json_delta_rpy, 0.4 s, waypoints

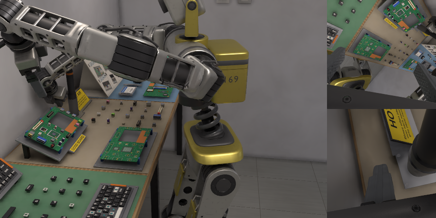R 536 -420 907, -13 -59 -79, -94 34 -10, 0. L 474 181 1243, -9 -54 -83, 16 -83 53, 110. Base. Camera 263 1163 1569, -10 -91 -41, -99 12 -2

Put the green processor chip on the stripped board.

{"right": {"position": {"x": -1.1, "y": -7.3, "z": -40.4}, "rotation": {"roll": -1.0, "pitch": 0.7, "yaw": 0.2}}, "left": {"position": {"x": -0.1, "y": -0.4, "z": 0.4}}}
